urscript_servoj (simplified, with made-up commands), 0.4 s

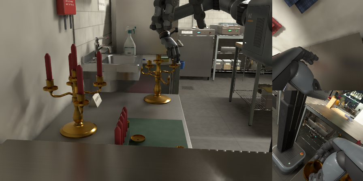R joints 81 98 -94 104 141 -82 -93, 407 -370 1030, -18 -3 -98, -28 96 2, 34, tips 17 21 123, 26 72 124, 6 72 125, -13 40 65. L joints -6 85 36 121 68 -99 54, 461 489 1261, 0 0 -100, -82 -58 0, 96, tips 17 13 122, 29 -106 123, 6 -107 125, -18 -107 121. Torso joints 726. Base. Camera 510 1034 1280, 8 -95 -30, -100 -8 1
right: servoj([1.4116, 1.7077, -1.6395, 1.8121, 2.4626, -1.4300, -1.6276])
right: rq_move(165)
right: set_thumb([0.017, 0.021, 0.123])
right: set_index([0.026, 0.072, 0.124])
right: set_middle([0.006, 0.072, 0.125])
right: set_ring([-0.013, 0.040, 0.065])
left: servoj([-0.1069, 1.4827, 0.6260, 2.1046, 1.1897, -1.7276, 0.9447])
left: rq_move(0)
left: set_thumb([0.017, 0.013, 0.122])
left: set_index([0.029, -0.106, 0.123])
left: set_middle([0.006, -0.107, 0.125])
left: set_ring([-0.018, -0.107, 0.121])
set_torso([0.726])
set_base([0.000, 0.000, 0.0000])

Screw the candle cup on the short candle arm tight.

right: servoj([1.4579, 1.5163, -1.6418, 1.8565, 2.2020, -1.7449, -2.0980])
right: rq_move(164)
right: set_index([0.026, 0.073, 0.124])
right: set_middle([0.006, 0.072, 0.124])
right: set_ring([-0.013, 0.040, 0.066])
left: servoj([-0.1076, 1.4816, 0.6275, 2.1059, 1.1897, -1.7290, 0.9448])
set_base([0.000, 0.000, -0.0004])
